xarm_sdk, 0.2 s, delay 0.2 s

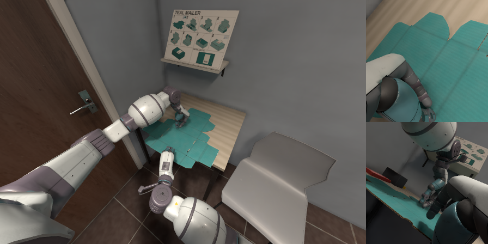R 538 209 790, 68 11 -73, 72 12 68, 35, tips 21 20 153, 22 96 155, 9 54 93. L 774 235 807, -29 23 -93, -72 60 37, 0, tips 22 -44 153, 24 -70 155, 8 -55 93. Base. Head 18 44. Camera 201 24 1424, 69 22 -69, 30 -95 0
right.set_servo_cartesian([537.6, 209.3, 790.5, 136.8, 0.1, 99.3])
right.set_gripper_position(251)
right.move_thumb(21.3, 19.5, 153.0)
right.move_index(21.7, 95.8, 154.8)
right.move_middle(8.6, 54.3, 93.1)
left.set_servo_cartesian([774.3, 234.6, 807.4, 158.5, -0.5, -129.6])
left.set_gripper_position(0)
left.move_thumb(21.6, -44.0, 152.8)
left.move_index(24.3, -70.5, 154.8)
left.move_middle(8.4, -54.5, 93.1)
base.move(0.0, 0.0, 0.0)
head.move(17.5, 43.8)

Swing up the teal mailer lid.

right.set_servo_cartesian([556.7, 201.6, 815.8, 138.5, -0.3, 99.9])
right.set_gripper_position(248)
right.move_thumb(21.4, 19.5, 153.0)
right.move_index(21.7, 95.3, 154.6)
right.move_middle(8.7, 54.3, 93.3)
left.set_servo_cartesian([774.5, 237.0, 796.2, 158.0, -0.4, -129.4])
left.set_gripper_position(67)
left.move_thumb(21.5, -43.8, 152.8)
left.move_index(20.3, -93.6, 157.9)
base.move(0.1, 0.0, 0.0)
